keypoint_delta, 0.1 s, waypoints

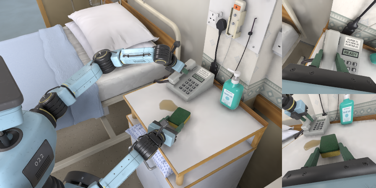R 95 781 640, 59 26 77, 79 0 -61, 62. L 166 730 938, 54 74 40, 61 -1 -79, 40. Camera 812, -4 69 73, 100 6 0

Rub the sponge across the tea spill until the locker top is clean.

R500500499516499489486500512 L500500500496500505503500495
